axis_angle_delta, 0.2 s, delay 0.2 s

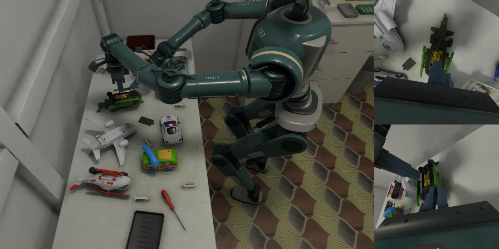R 590 197 826, 45 74 -50, 56 -67 -49, 6. L 608 259 861, 2 5 -100, 57 -82 -3, 0. Base. Camera 77 891 1614, 22 -58 -79, -93 -36 0

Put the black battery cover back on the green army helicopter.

right position: 0.0 0.0 0.0; gripper: 0.0
left position: -2.3 0.8 1.3; rotation: -0.02 0.07 -1.00 3.9; gripper: 0.9
base: 0.0 0.0 0.0
